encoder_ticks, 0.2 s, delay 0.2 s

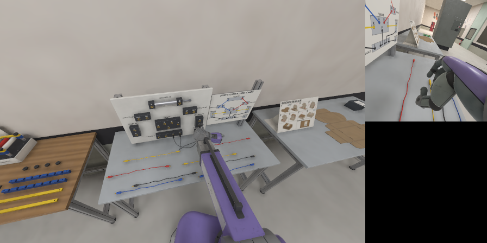R joints -21 77 71 -58 -75 125, 667 56 167, 44 -16 -88, 12 -96 24, 12, tips 18 26 104, 18 70 105, 6 36 87, -8 31 78, -19 33 70. Torso joints 696. Base. Camera 36 189 920, 70 15 -70, 21 -98 0
1810,2923,71,1392,1200,3471,12,18,26,104,18,70,105,6,36,87,-8,31,78,-19,33,70,696,0,0,2048

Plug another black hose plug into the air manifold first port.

1904,2908,98,1435,1130,3557,12,17,26,104,18,70,106,6,36,86,-8,31,78,-18,32,70,696,0,0,2048
